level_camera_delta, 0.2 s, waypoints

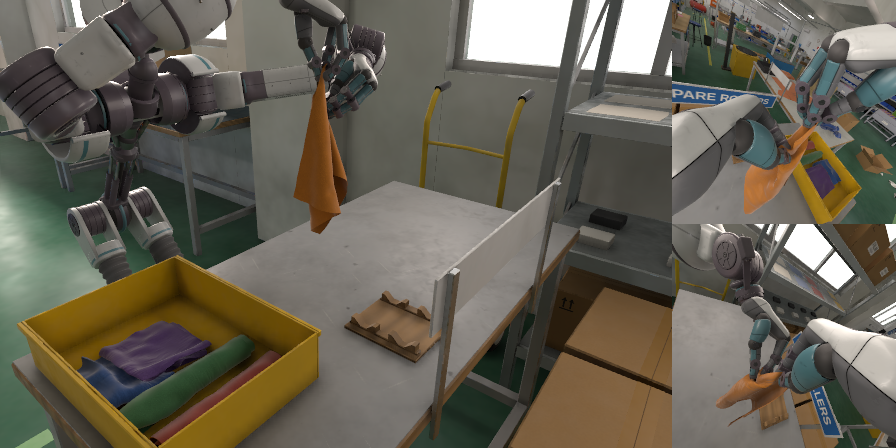R -27 134 1030, 5 99 -9, 96 -3 26, 0, tips 17 51 153, 29 62 155, 7 64 154. L -14 210 1061, -67 55 -50, -61 -2 79, 0, tips 19 -49 154, 26 -66 155, 8 -65 157. Base. Camera 1465, 0 42 91, 100 -1 0

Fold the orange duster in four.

R499496501491491500500t507530487i499479491m500491496 L495503496494508506500t506466486i503521491m500515492 B500500500
